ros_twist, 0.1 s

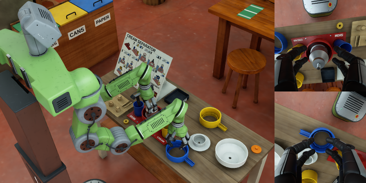R 454 -317 860, 0 0 -100, -39 92 0, 30, tips 19 -23 146, 18 23 147, -18 23 147, -18 -23 146. L 495 -48 902, 1 0 -100, 14 99 1, 72, tips 19 44 146, 18 -44 146, -18 -44 146, -18 44 146. Base. Camera -311 -1011 2174, 45 58 -68, 74 -66 -7

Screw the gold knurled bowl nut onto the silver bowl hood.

right_twist: {linear: {x: 0.000, y: 0.000, z: 0.000}, angular: {x: 0.00, y: 0.00, z: 0.00}}
right_gripper: {position: 0.030}
right_thumb: {thumb_x: 0.000, thumb_y: 0.000, thumb_z: 0.000}
right_index: {index_x: 0.000, index_y: 0.000, index_z: 0.000}
right_middle: {middle_x: 0.000, middle_y: 0.000, middle_z: 0.000}
right_ring: {ring_x: 0.000, ring_y: 0.000, ring_z: 0.000}
left_twist: {linear: {x: -0.146, y: 0.145, z: -0.097}, angular: {x: 0.02, y: -0.05, z: 0.24}}
left_gripper: {position: 0.073}
left_thumb: {thumb_x: 0.000, thumb_y: 0.000, thumb_z: 0.000}
left_index: {index_x: 0.000, index_y: 0.000, index_z: 0.000}
left_middle: {middle_x: 0.000, middle_y: 0.000, middle_z: 0.000}
left_ring: {ring_x: 0.000, ring_y: 0.000, ring_z: 0.000}
cmd_vel: {linear: {x: 0.000, y: 0.000}, angular: {z: 0.00}}
